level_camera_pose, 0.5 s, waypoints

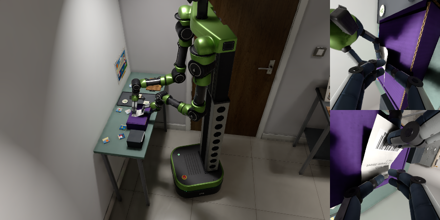R -318 1420 1463, -11 74 -66, 15 -65 -75, 8, tips 0 -10 143, 12 15 146, -12 15 147. L -235 1405 1457, -85 50 14, 49 87 -9, 0, tips 0 8 144, 12 -8 146, -12 -7 146. Base. Camera 2364, -3 69 72, 100 4 0
R420855616489574434515435425008t500500500i500500500m500500500 L441851614415550514549587491000t500500500i500500500m500500500 B500500500

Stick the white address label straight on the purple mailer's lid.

R421856616489574434515435425021t500487505 L443851614415550514549587491018t500511501i500492501m500492500
